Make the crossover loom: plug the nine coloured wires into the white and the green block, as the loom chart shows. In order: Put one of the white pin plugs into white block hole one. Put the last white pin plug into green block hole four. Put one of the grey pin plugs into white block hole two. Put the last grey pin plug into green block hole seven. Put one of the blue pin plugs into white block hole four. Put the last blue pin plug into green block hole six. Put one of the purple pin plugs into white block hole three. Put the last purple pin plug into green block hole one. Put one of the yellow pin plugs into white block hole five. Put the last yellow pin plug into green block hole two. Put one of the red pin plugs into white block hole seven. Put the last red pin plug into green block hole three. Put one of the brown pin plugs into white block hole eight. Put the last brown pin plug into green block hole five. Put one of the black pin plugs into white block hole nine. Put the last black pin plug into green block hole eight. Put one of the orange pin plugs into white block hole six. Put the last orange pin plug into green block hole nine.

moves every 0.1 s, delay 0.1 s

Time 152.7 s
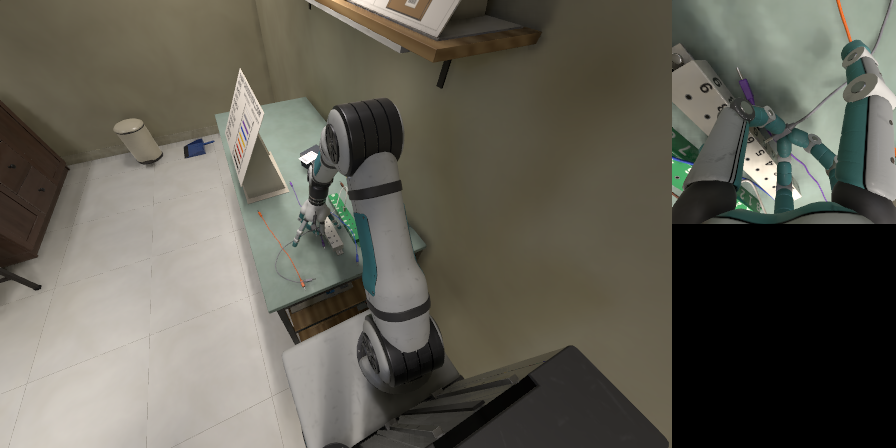C551 R478687391485598489444500583008t500488632i594469643m507510632r493510632l399467639e511551332 E475551

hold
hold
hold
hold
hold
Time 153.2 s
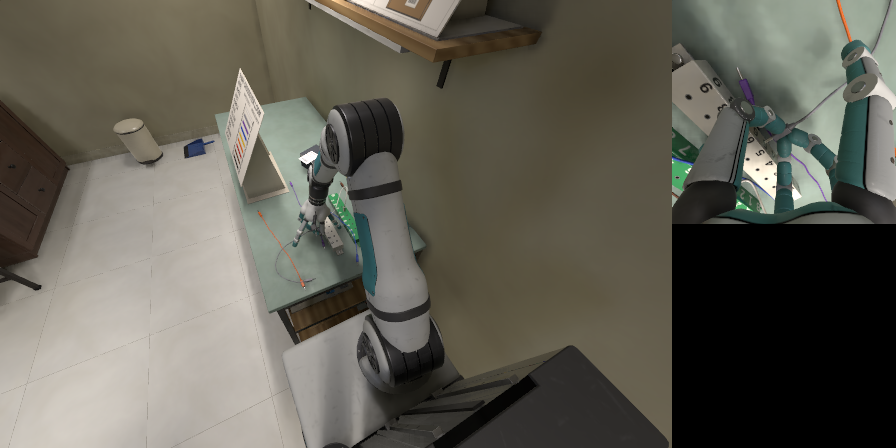C551 R478687391485598489444500583008t500488632i594469643m507510632r493510632l399467639e511551332 E475551

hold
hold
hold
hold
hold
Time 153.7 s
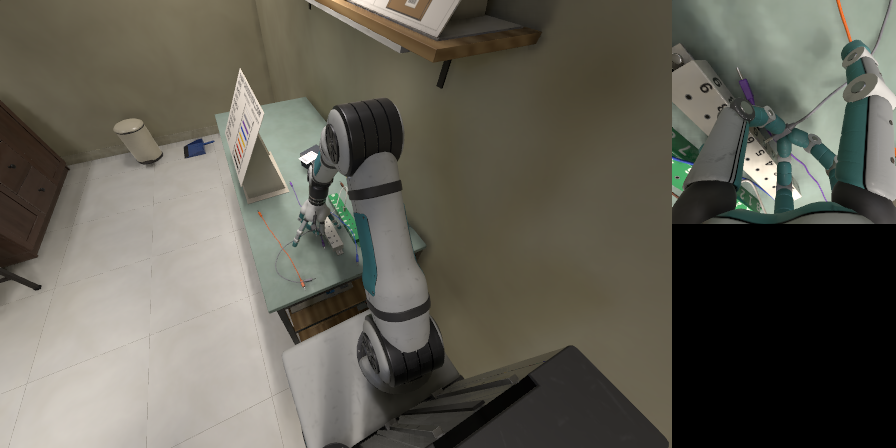C551 R478687391485598489444500583008t500488632i594469643m507510632r493510632l399467639e511551332 E475551

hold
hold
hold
R503506500500501500500
R504511501t500502499r501498499
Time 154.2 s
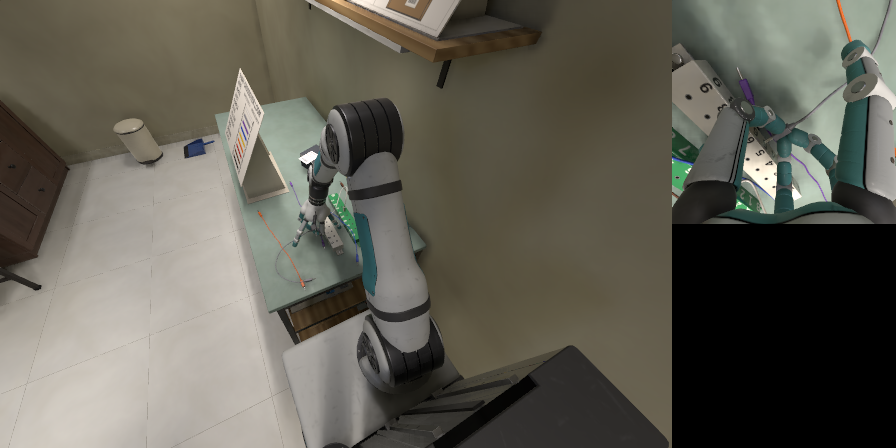C551 R479688392485598489444500583008t500488632i594469643m507510632r493510632l399467639e511552333 E475551

R505508502t500501499i502500499m498497498l498499498
R506503503501500500500i504499498l497500498
R507501502502500498500i505498497m499498498l495500496
R506498502504500495500i505498497r501499499l493500495
R505494502506499492500i505498497r500499499
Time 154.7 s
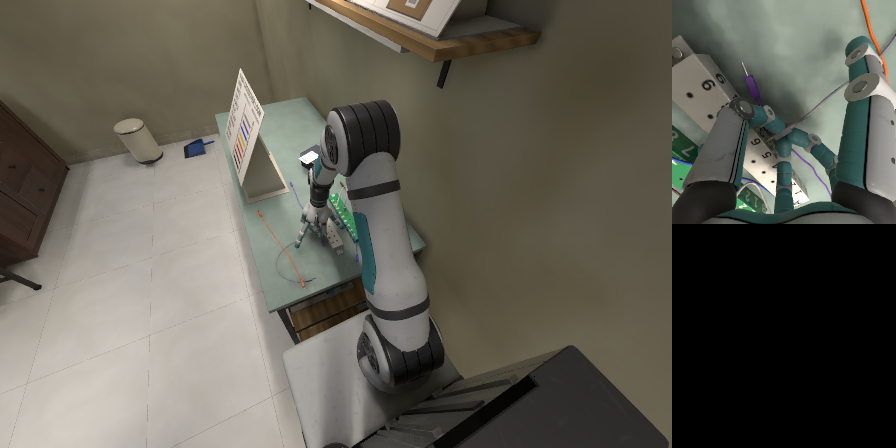C551 R481689393490599493445500583008t500488633i598468640m507510632r493510632l398467639e510552332 E475551

R504492501507500490500t500501500i504499497l495498496
R505493502508500489500i503499498m499499499l492498494
R507493504508500488500t500502499i503499498m499499500
R508494505508500488500
R507496504508500488500
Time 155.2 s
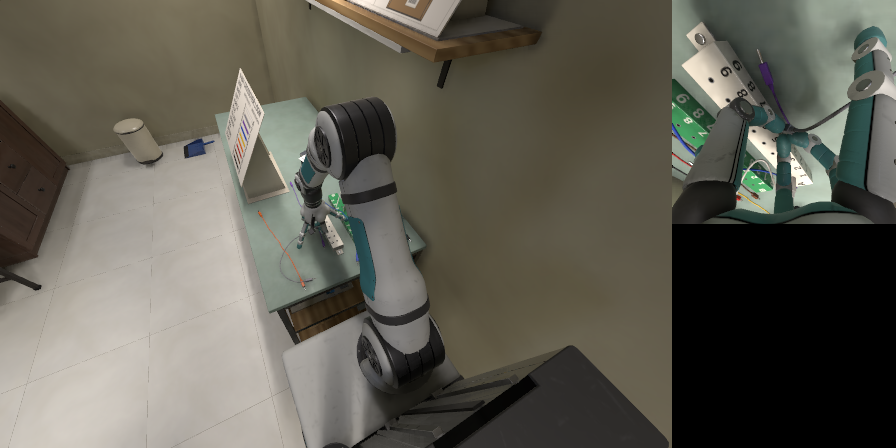C551 R484686396511599507444500583008t500488633i604466636m507510632r492510632l393466635e507549328 E475551

R506498503507500489500
R506499502506500491500
R504499501504500495500
hold
Ri501500499l499499499
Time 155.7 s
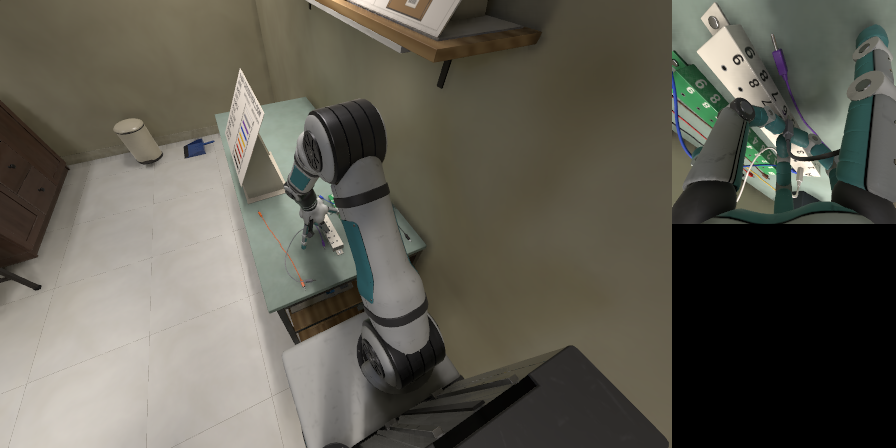C551 R487686397524596516444500583008t500488633i604466636m507510633r492510632l393465634e504550327 E475551

hold
hold
hold
hold
hold
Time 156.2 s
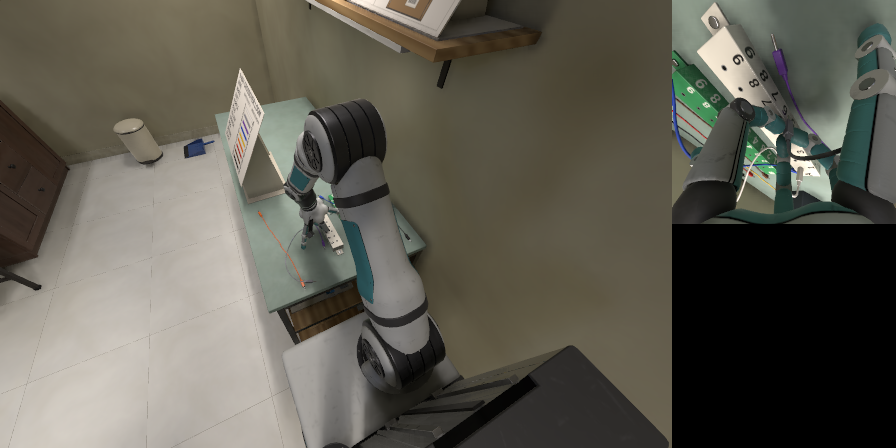C551 R487686397524596516444500583008t500488633i605466635m507510633r492510632l392465634e504550327 E475551

hold
hold
hold
hold
R498495498499500501500t500503498m498497498r502498499
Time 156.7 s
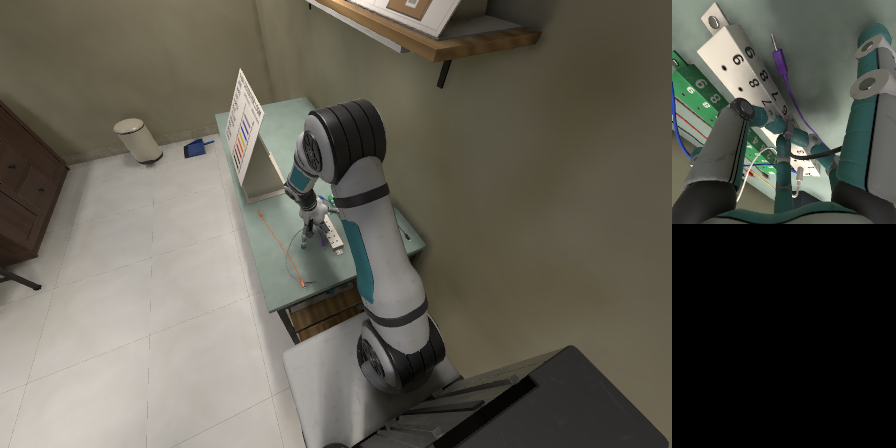C551 R487686397524596516444500583008t500488633i605466635m507510633r492510632l392465634e504550327 E475551

R496492496498500503500t500506495i497501502m496495495r504495496l501501501
R495490496496500507500t500509493i494502504m495493493r505493494l504502503
R496490496493500511500i494502504l505502504
R497489497489500516500i494502504r503497498l506502504
R497489498486500520500i493502504m495491493l506502504
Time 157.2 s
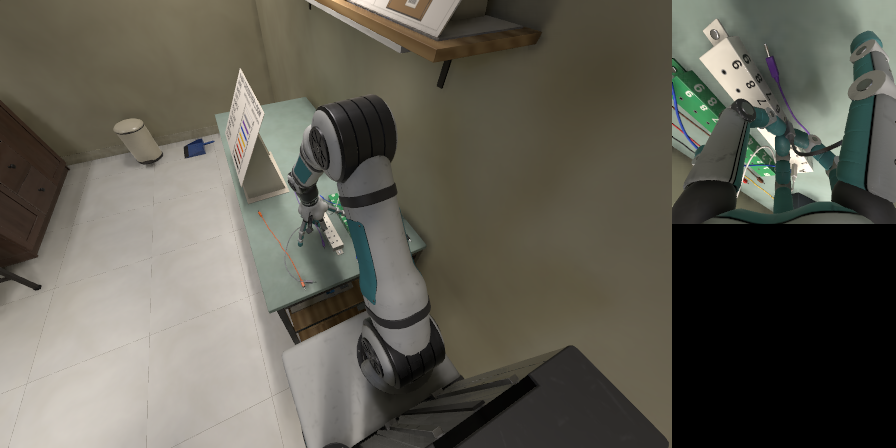C551 R484681395508600505444500583003t500490632i599468640m506511633r495504628l397467638e509547326 E475551

R496488498485500523500t500508494i493502504r503499499l506502504
R493487497484499524500i494502504l507502504
R490486497486498521500i495502503l506502504
R486488496492498513500
R484490494496497506500m495490493l504501502
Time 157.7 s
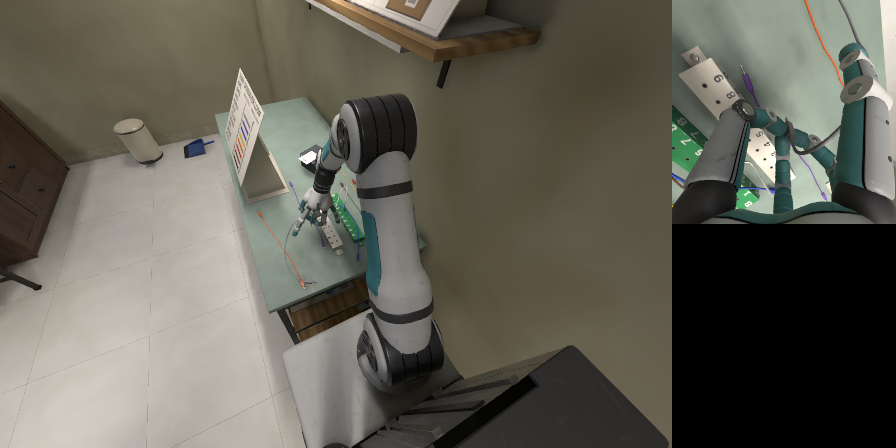C551 R477675392472594481443500582002t500491632i590471645m506511633r495504628l406469643e515549330 E475551

R484491494498497503500t500506496i498500501m496492495r502500500l501500501
R489493495499498502500t500505496l501500500
R495496498i499500500
Rl499500499
Rl501500500
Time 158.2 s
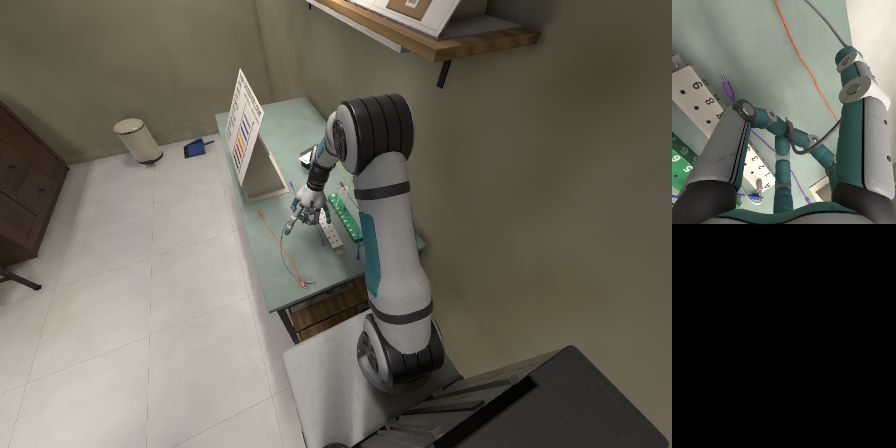C551 R472672391470593478440500580003t500491632i588471645m506511633r495504629l408470644e514549330 E475551

Rl502501501
hold
hold
R501487499
R501473499
R502462500500498500500
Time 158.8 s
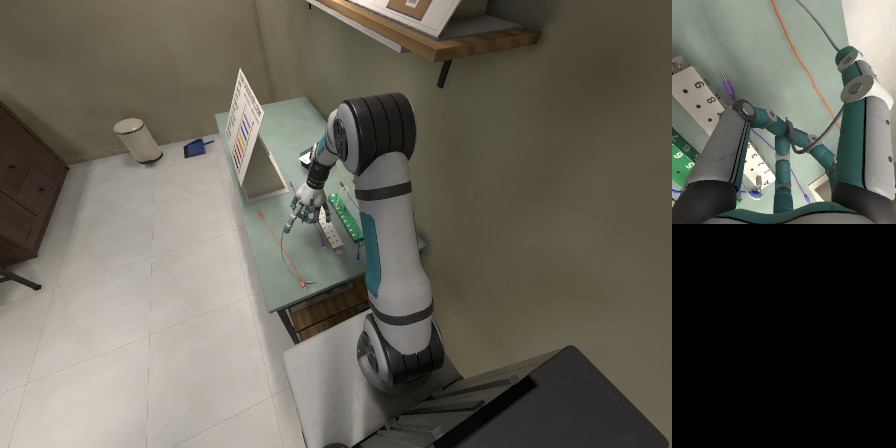C551 R472666391470593478440499580003t500491632i589471645m506511633r495504629l410471645e515546327 E475551

R502458502500495499500
R504461511502484497500t500506495m496492494l501500500
R506470519504472495500t500507494m495491493r502500498
R508483524506464495500r503499498
R509494526508461495500t500508493m495490492
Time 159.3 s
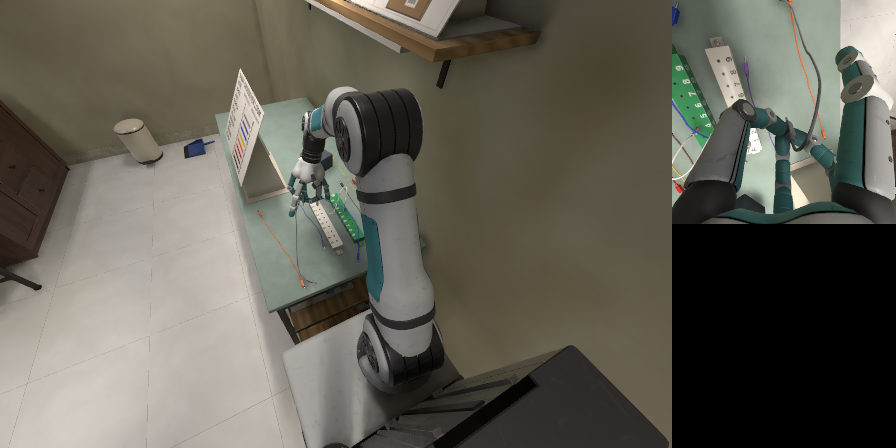C551 R475649398485596475414500551003t500491632i589471645m506511633r495504629l411471645e514546326 E475551

R510498526509460496500m494490492r503498498
R510499526509460497500
R510500526510460499500
R509502526510460500500
R509510524509463501500
